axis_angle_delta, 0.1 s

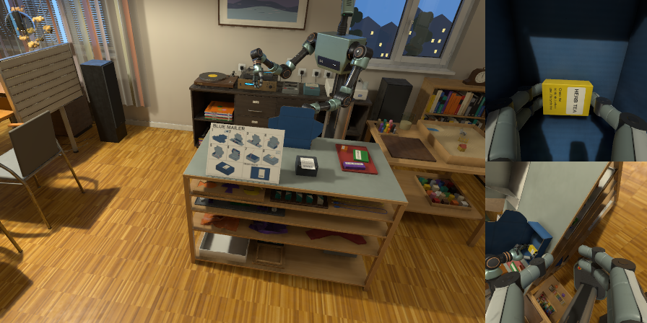R 602 -198 1096, 17 49 -85, 0 -87 -50, 38, tips 0 -28 145, 12 27 146, -12 27 147. L 510 260 822, 0 0 -100, -65 -76 0, 64, tips 0 42 145, 12 -39 147, -12 -39 147. Base. Camera 1778 1536 1754, -44 -72 -54, -86 50 3

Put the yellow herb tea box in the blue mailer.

right position: 0.0 0.0 0.0; gripper: 3.8; thumb: 0.0 0.0 0.0; index: 0.0 -0.1 0.0; middle: 0.0 0.0 0.0
left position: 0.0 0.0 0.0; gripper: 6.9; thumb: 0.0 0.3 0.0; index: 0.0 -0.3 0.0; middle: 0.0 -0.3 0.0
base: 0.0 0.0 0.0
